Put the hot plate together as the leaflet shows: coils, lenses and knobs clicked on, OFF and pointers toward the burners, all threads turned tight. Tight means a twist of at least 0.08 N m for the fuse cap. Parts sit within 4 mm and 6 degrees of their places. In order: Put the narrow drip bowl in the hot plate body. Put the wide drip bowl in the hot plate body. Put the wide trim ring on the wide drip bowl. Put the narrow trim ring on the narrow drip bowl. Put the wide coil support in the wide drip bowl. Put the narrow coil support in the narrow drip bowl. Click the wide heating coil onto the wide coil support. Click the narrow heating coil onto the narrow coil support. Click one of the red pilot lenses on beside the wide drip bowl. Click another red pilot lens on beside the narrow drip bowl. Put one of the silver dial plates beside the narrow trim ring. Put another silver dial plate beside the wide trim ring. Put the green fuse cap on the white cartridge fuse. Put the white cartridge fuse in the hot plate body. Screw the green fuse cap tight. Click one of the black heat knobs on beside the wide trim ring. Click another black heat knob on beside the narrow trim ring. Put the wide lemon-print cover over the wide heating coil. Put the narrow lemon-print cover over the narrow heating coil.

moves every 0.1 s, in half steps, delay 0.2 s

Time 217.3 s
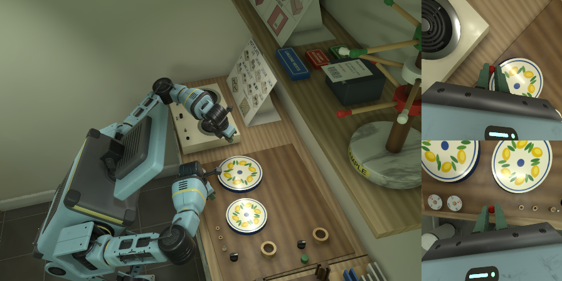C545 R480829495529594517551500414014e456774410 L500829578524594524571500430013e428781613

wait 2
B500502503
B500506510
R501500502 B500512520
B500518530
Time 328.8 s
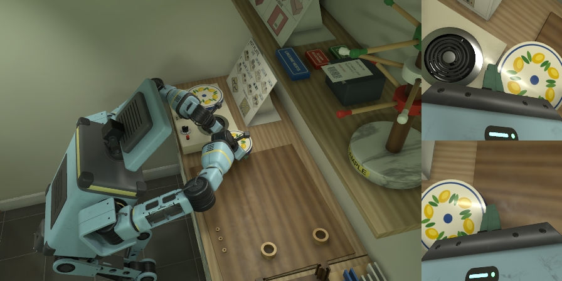C545 R518834556547583530554500416000e472782466 L491833598544583534557504418000e412792631

B501507517
B501507517
B501506516
B501505515
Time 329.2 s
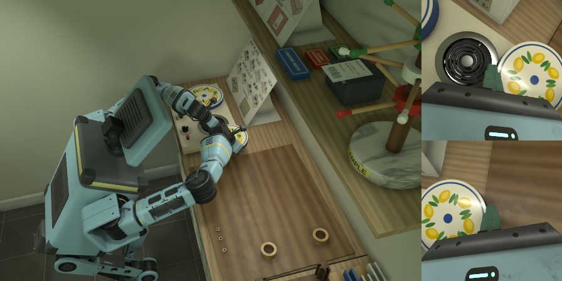C545 R515834567545583532558500419000e473782475 L486833607542583536561504421000e405792637

B500505513
B500505511
B500504509
B501502507
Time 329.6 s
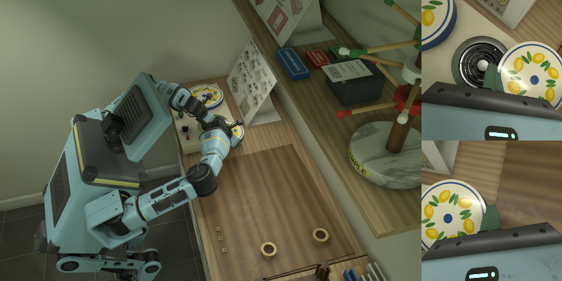C545 R512834575544583534561500421000e473782482 L481833615541583538564504423000e399792641

hold
B500501502
B500502503
B500502506
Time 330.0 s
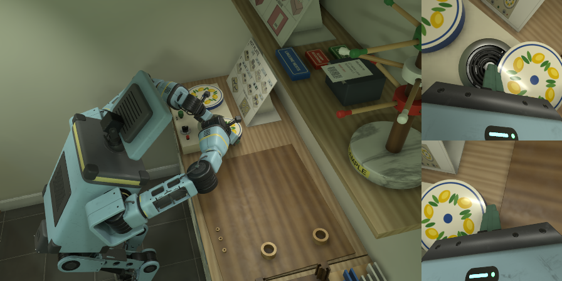C545 R511834578543583535562500422000e474782484 L480833617540583538565504424000e397792642

B500503509
B500505512
B501506514
B501506515
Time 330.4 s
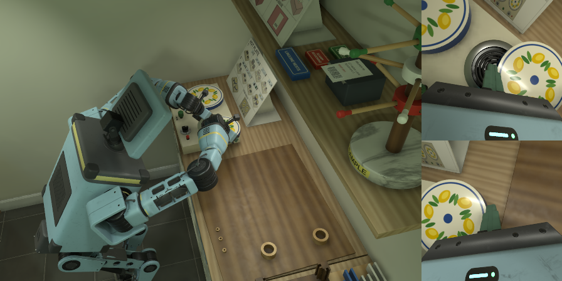C545 R508834583542583536564500423000e474782488 L476833621539583540567504426000e393792645

B501506516
B501506516
B501506515
B500505513
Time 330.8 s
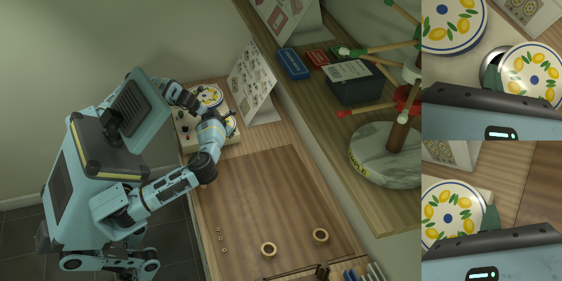C545 R504834593541583538568500427000e474782497 L470833630537583541570504429000e386792649

B500504511
B500503509
B501502505
hold
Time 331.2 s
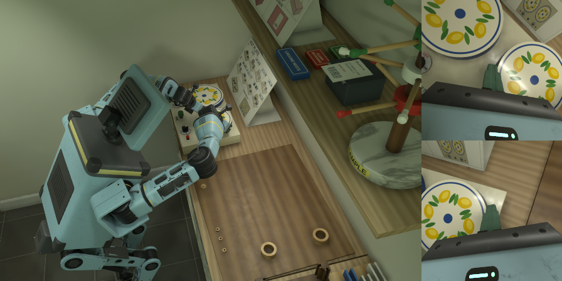C545 R500834600539583539570500429000e474782503 L465833636536583542573504431000e381792652

hold
hold
hold
hold
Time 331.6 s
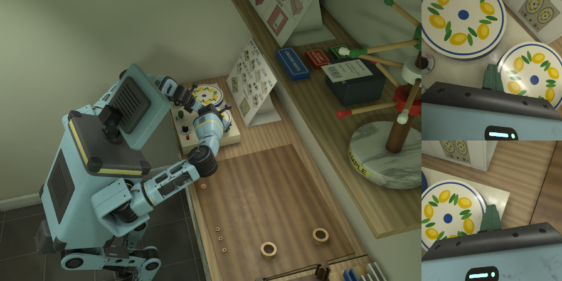C545 R500834601539583539570500429000e474782503 L465833636536583543573504432000e380792652

hold
R484484507 L506484487
R482472506503496501500 L505476485497504495500
R484488507 L505492485
R485514509 L506516487
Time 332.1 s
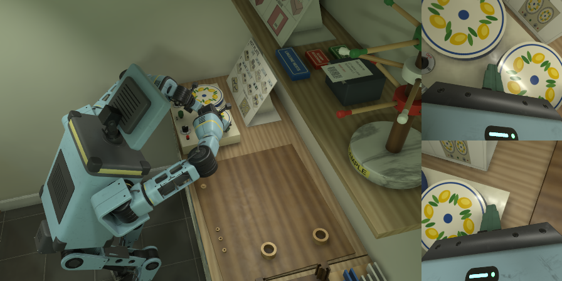C545 R500832600539583539570500429000e474780503 L465831636536583543573504432000e380791652

R486520511 L507518489496504498500
hold
L507498489
hold
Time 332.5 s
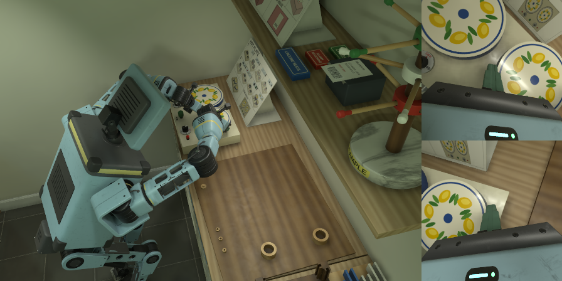C545 R500834600540583539571499429000e474782503 L465833636536583542573503431000e380793652

hold
hold
hold
R493482516 L511482491498502497500
R501470521502494503500 L518468494498500497500
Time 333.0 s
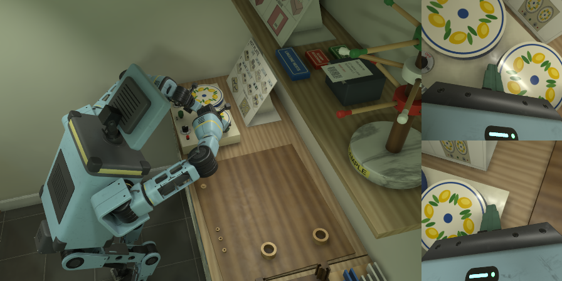C545 R500834600540583539571499429000e474782503 L465833636536583542572503431000e380793652

R511476531502488503500 L525474499496496498500
R519494535502486503500 L529492501496494498500
R510516529502488503500 L523514500498496497500
R495526519 L516526495
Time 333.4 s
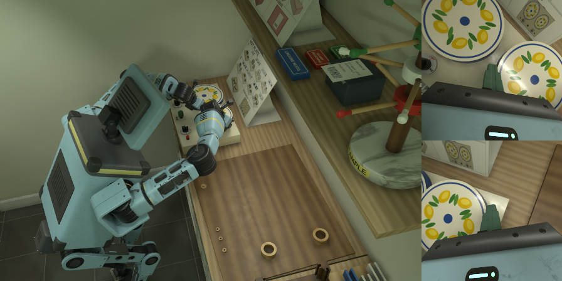C545 R505830604538583540574499432000e472783506 L468829638534583544576503435000e383791650

R487518513504496502500 L509520492
hold
hold
R486500511
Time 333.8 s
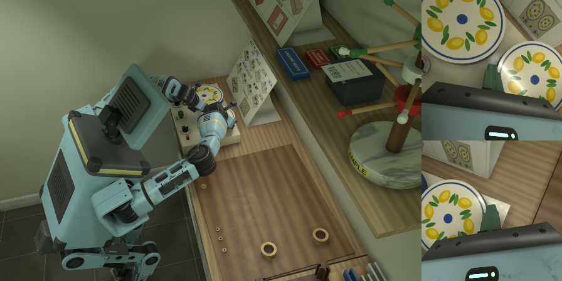C545 R506834605538583541575499433000e472785507 L469833638533583544576504436000e384793650

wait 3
R477482504504498502500 L502480487497506495500
R466468497504502502500 L496466486497510495500
R454470490504508502500 L490468483498514497500
R450488486505512504500 L487486482497518499500
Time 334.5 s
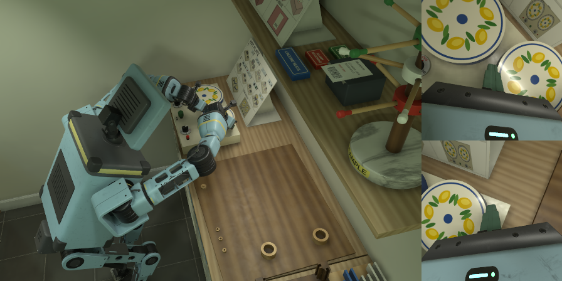C545 R505832604538583541574499432000e473783506 L468831638535583544575503434000e382792651

R458514492503508505500 L493510484496514498500
R470528501 L498526485e490508506
R481524507 L503524486
hold
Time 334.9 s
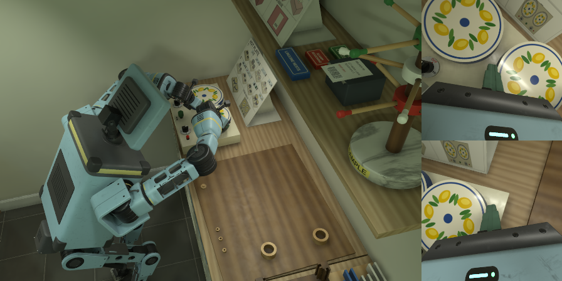C545 R499831600541583538568500426000e473781503 L465830637537583541570504429000e379792653

hold
hold
hold
hold
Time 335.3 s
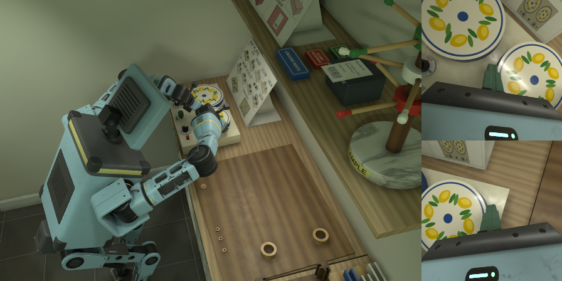C545 R498834600541583537568500426000e473781503 L465832637537583541570503429000e379793653

hold
R493480516503494501500 L511482491498502497500
R501470521503490501500 L515472494497500495500
R500488519 L514490492495500496500
R492516514 L511516491
R488520512 L510520489
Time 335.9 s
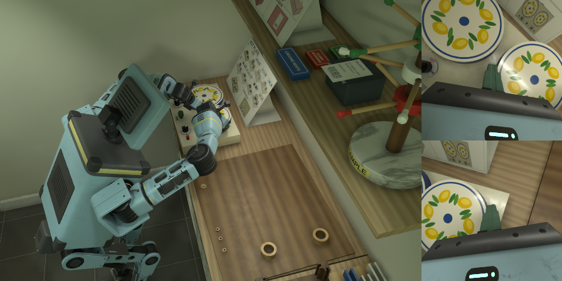C545 R500830601541583538570499428000e473781504 L466830637537583541571503430000e380792652

L507508489498502497500
hold
R485498509
hold
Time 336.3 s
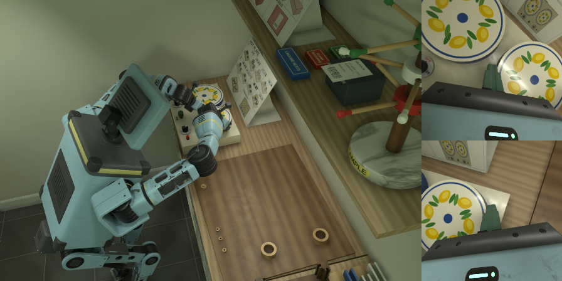C545 R501833601541583538570499428000e473782504 L466832637537583542572503431000e380793652

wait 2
R480506505502496503500 L501506483
R477514500 L498514478495504496500
R478518502 L500518481
R484516507 L505516485
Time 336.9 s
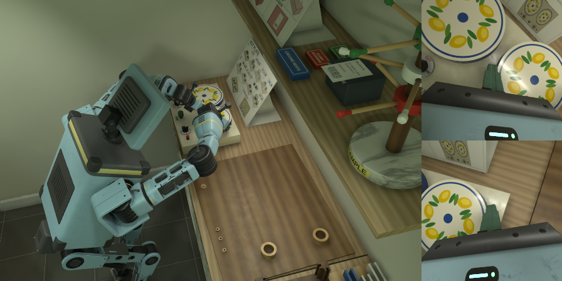C545 R500834601541583538570499428000e474782504 L465834637537583542572503431000e379794653

R486516511e498502508 L507516489
R486514511 L507516489
R486508511
hold
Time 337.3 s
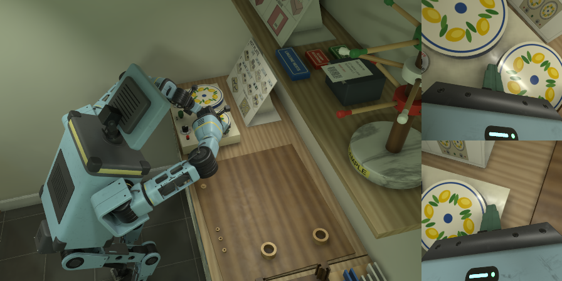C545 R499838600541583538570499428000e474783504 L465837636537583541572502430000e379796653

hold
hold
R495500503 L502498496
R502500496 L499498503
hold
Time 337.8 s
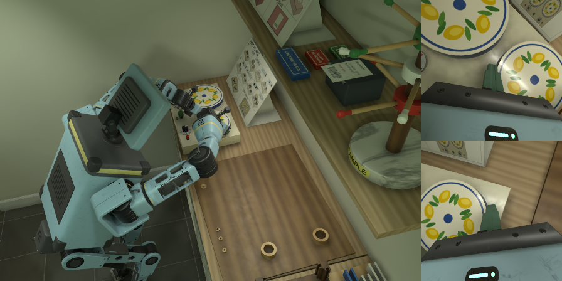C545 R499839600540583538570499428000e474783503 L464838636537583541572502430000e379796653

R503496498 L498496501
R500482500500500500500 L500482500
R499462498 L497462499
R488448488 L484450496
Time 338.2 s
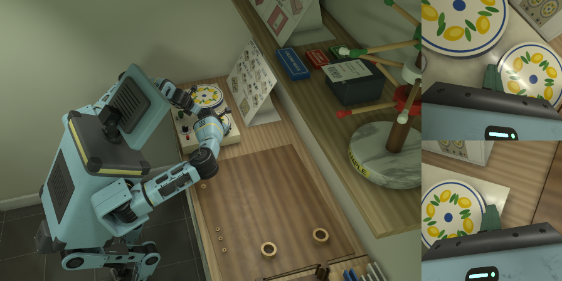C545 R500838599539583540571501429000e475783502 L464838636539583539571500429000e378796654

R476446472 L464446494
R454448450 L433448489
R437452433 L407452485
R429454424e504452432 L397454484e430472519
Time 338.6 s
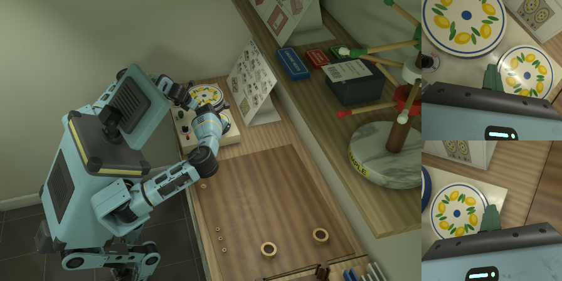C545 R496828596539583540571500429000e475776496 L459827635539583539571500429000e373791656

R433458426e498454438 L400458485e432472515
R447468443 L421468489
R463480461 L447480492
R482492481 L475492496
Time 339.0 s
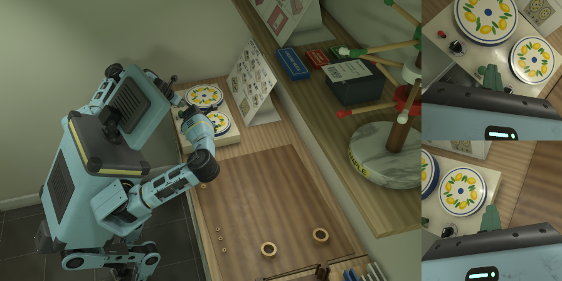C545 R481818580539583540571500429000e475767483 L438817632540583540571500429000e359787659

hold
L499500498
hold
R500500500500500500540 L500500500501500502540
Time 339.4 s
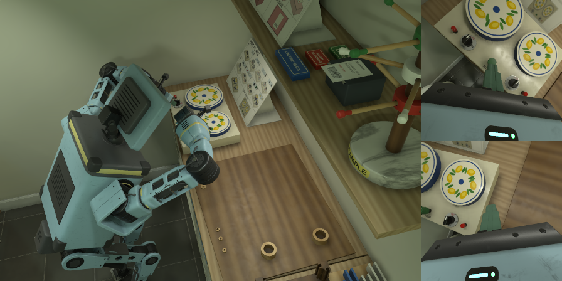C545 R478816577539583540571501429000e475766481 L433816631539583539571500429000e356786659

R500500500500500500540 L500500500500500500540
R502500499500500500540 L500500500500500500540
R500500500500500500540 L500500500500500500540
R500500500500500500540 L500500500500500500540
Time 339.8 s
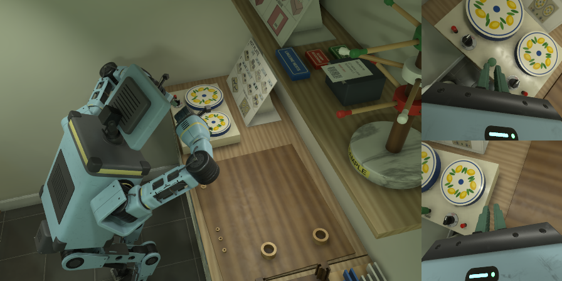C545 R478817577539583540571500429025e475766481 L433816631539583540571500429026e357786659

R500500500500500500540 L500500500500500500540
R500500500500500500540 L500500500500500500540
R500500500500500500535 L500500500500500500533
hold
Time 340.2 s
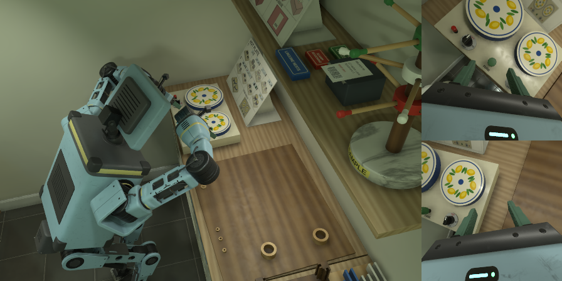C545 R478816577539583540571500429082e475766481 L433816631539583540571500429084e357786659

hold
hold
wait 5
L526498508492502507500
L554494517486502515500
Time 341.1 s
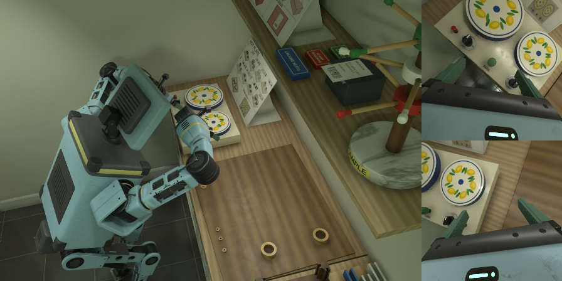C545 R478816577539583539571500429110e475766481 L433816631539583540571500429110e357786659

L577490524480502521500
L583490525477504523500e570488477
L569490522479504519500e560484476
L549492515485502514500
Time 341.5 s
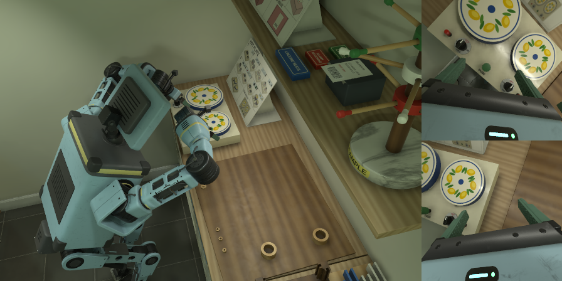C545 R478817577539583539571500429110e475766481 L445814635529591529570501428110e369785656

L526496508
L508498502498502501500
L500500500
hold
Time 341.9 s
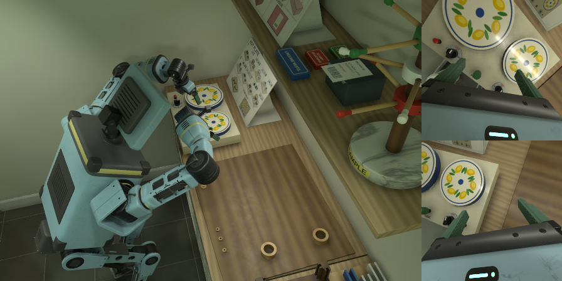C545 R478817577539583539571500429110e475766481 L454813638521596520569500427110e375783653

hold
B504504500
B510510500
B518517500
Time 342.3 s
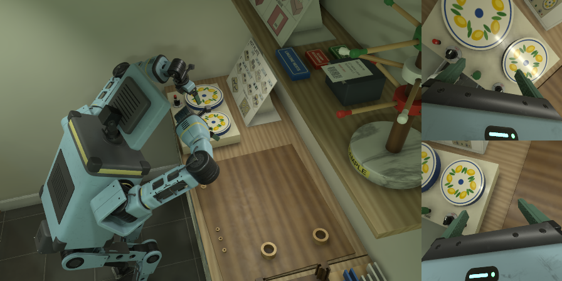C545 R478816577539583540571501429110e475766482 L454813638521596520568500427110e375783654

B524523500
B529528500
B533532500
B535534500
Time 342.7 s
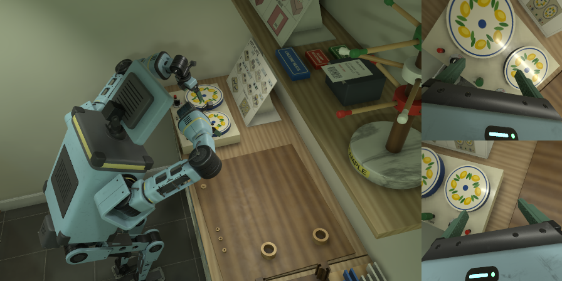C545 R481816587539583540571501429110e480766494 L458813648521596520568500427110e379783666

B536534499
B534532499
B531529500
B526525500
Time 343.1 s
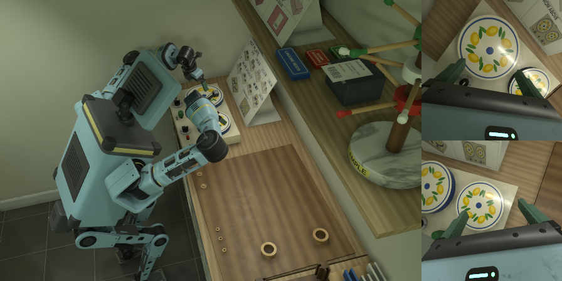C545 R488817607539583539571500429110e486766514 L465813669521596520568500427110e386783686

B521520500
B514513500
B507506500
hold
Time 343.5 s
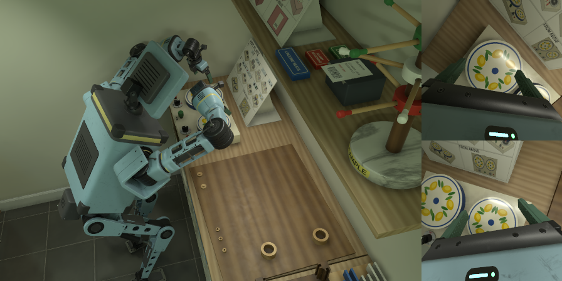C545 R493817622539583539571500429110e490766527 L469813683521596519568500427110e390783699

hold
hold
hold
R509510504493506509460 L516512507496500505460
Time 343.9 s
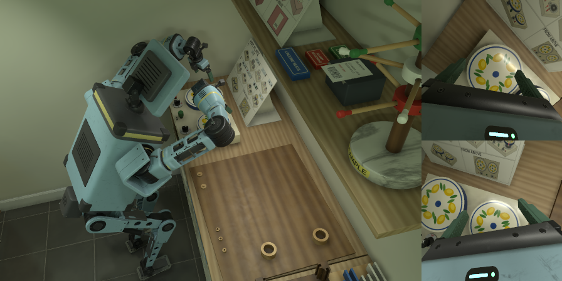C545 R493816622539583539570500429110e491766527 L470813683521596520568500427110e390783699

R517518506484514521500 L531522509492502510500
R525528511479522531500 L547534516488502514500
R529530513475526536500 L556538520484502516500
R528532511472528540500 L559542521482502517500
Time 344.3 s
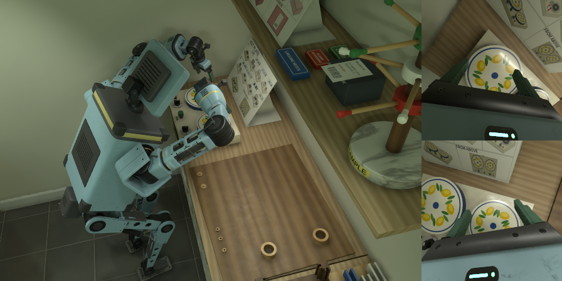C545 R496819623533589531565502424080e490768533 L474816685517597516567500426084e397785696

R525530511472528540500 L558542519482502517500
R521528508474524534500 L549540515488502514500
R517526506479518527500 L535538512492502510500
R512534505490512515500 L518536508
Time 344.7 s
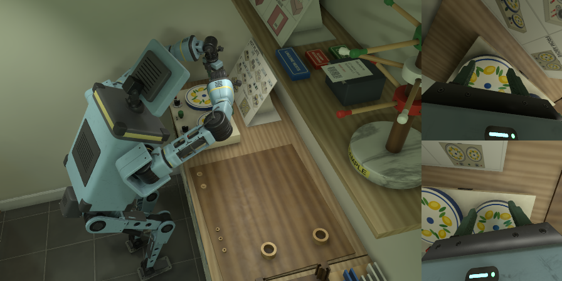C545 R502825626509599507548502412070e488776548 L486825689503600502567500425070e412788686

R509540504498504504500 L508534505498500501500
R505526501 L503520501
hold
hold
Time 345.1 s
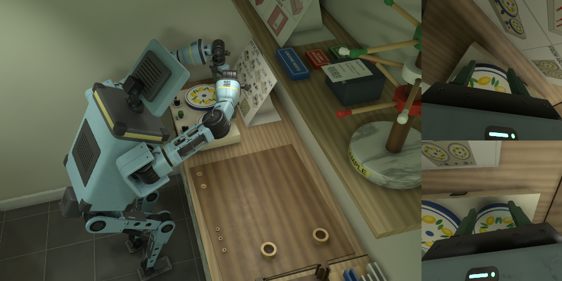C545 R504833627499600500542500409070e487781552 L490832691500600499566500425070e415791684

hold
hold
R499508498 L497512499
R495518496500502500500 L495524499502500499500
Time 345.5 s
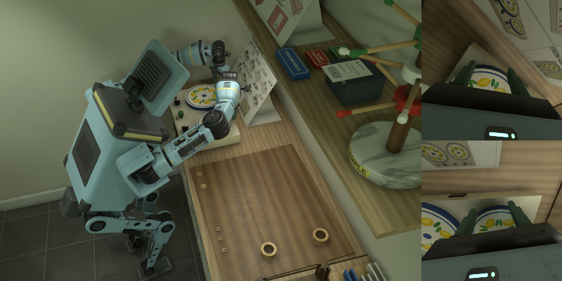C545 R504833627500600500542500409070e487781552 L490832691500600500566500425070e415791684

R496522498 L496530500
R499520498 L497524499
R500516500 L496516498
R497514499 L495506496
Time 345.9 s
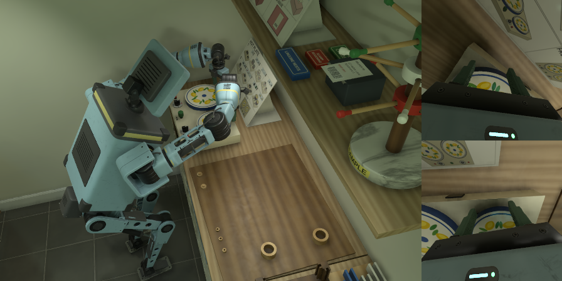C545 R503837626500600500541500409070e488782551 L489838690500600500566500425070e413794686

R495508499 L492500495
R495502496 L491500493
R493498497 L493500492
R495498499 L494500494
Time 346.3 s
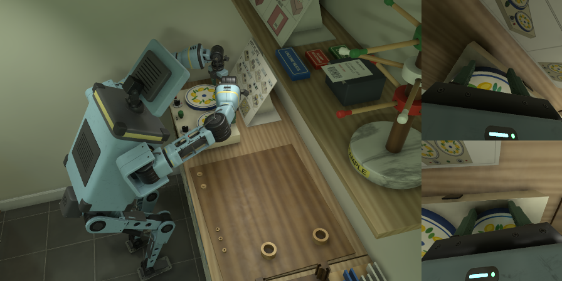C545 R503839626500600500541500409070e488783551 L488838689501600500566500425070e412794687

L495500496
hold
hold
hold
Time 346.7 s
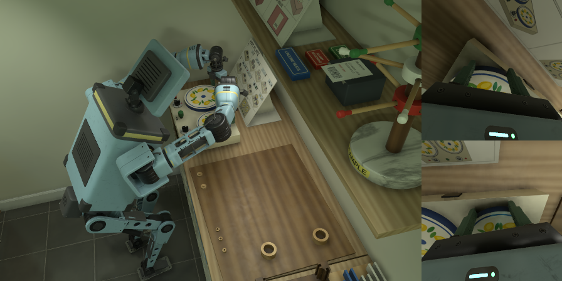C545 R502839626500600500541500409070e488783550 L487838688501600500566500425070e411794688

R497500499
L499498498
R496500498 L498498497
L498500497
hold
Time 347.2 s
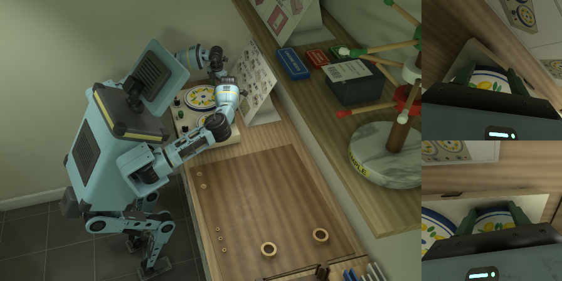C545 R501839625500600500541500409070e489783550 L487838688501600500566500425070e411794688

hold
hold
R504500502 L504500502
R509498504 L506496506
R508484505 L506482506
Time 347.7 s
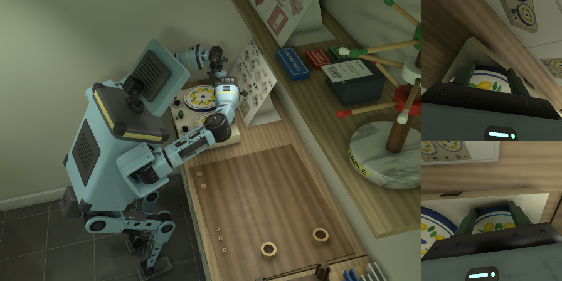C545 R502838625500600500541500409070e489783550 L487838688500600500566500425070e411794688

R501466502 L501464502
R494450494 L492452498
R485444483 L479444496
R469438467 L455438494
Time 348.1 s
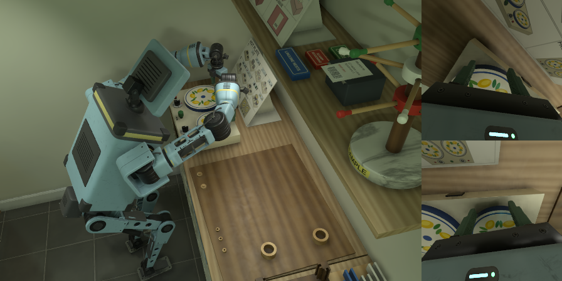C545 R502832625500600500541500409070e488780551 L487832689501600500566500425070e411791687

R453434449e508450444 L431432490e442460532
R445430439e506446436 L418430488e430450535
R442428437 L415430486e427442530
R444434440 L420436487e434454523
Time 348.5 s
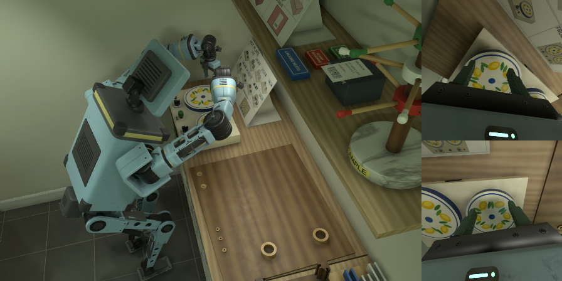C545 R493818616500600500541500409070e489770540 L474818687501600501566500425070e400783694

R449440446 L426440488
R462454460 L443454490
R474470471 L462470495
R487486487 L482486497499500503500
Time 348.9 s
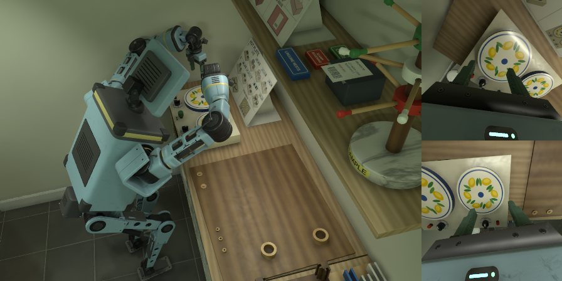C545 R482806605500600500541500409070e488762530 L459805684501600501566500425070e388776698

hold
R500500500500500500500
hold
L500500500
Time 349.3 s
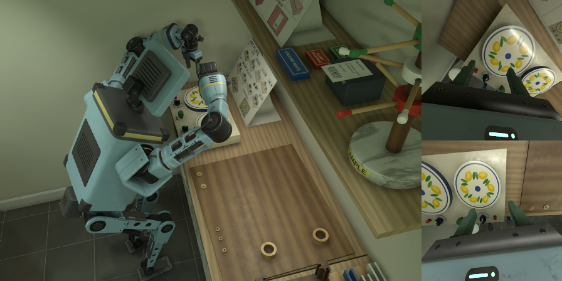C545 R481804603500600500541500409070e488761528 L456803684500600500566500425070e386775698

R500500500500500500540 L500500500500500500540
hold
hold
hold
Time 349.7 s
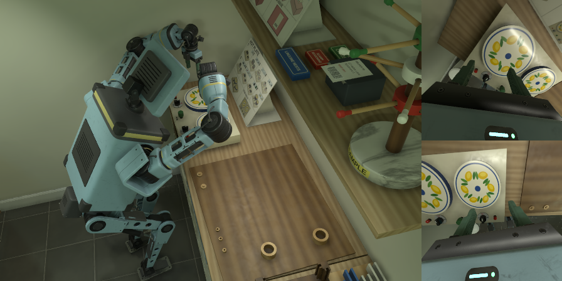C545 R481804603500600500541500409086e488761528 L456803684500600500566500425087e386775698

hold
hold
hold
hold
